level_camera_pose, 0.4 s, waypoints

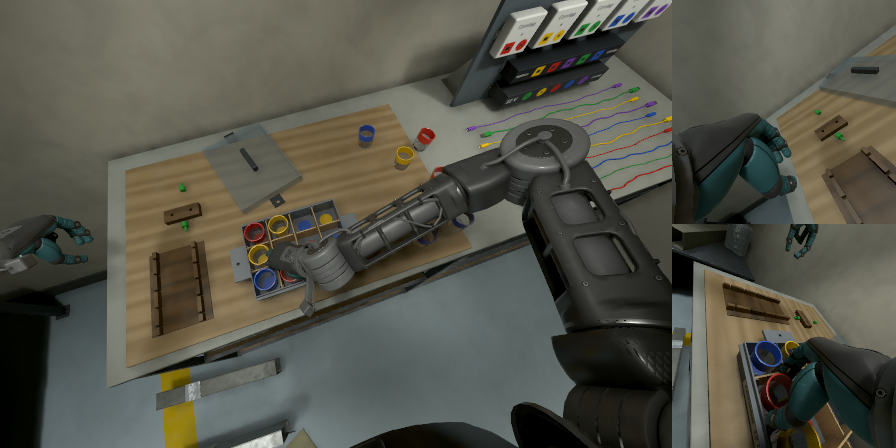R -113 622 148, 0 100 1, -90 0 44, 56, tips 15 12 125, 24 83 125, 6 83 125, -10 41 60. L -525 497 164, 0 100 0, 33 0 -94, 27, tips 15 -26 124, 23 -68 125, 6 -68 125, -10 -40 66. Base. Camera 698, 0 91 40, 100 0 0
R472656287500600501410500544056t500500500i500500500m500500500r500500500 L369624291500600500533500406027t500500500i500500500m500500500r500500500 B500500500

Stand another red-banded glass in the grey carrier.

R475648288500600500408500539062t500495500i500501500m500502500r500499505
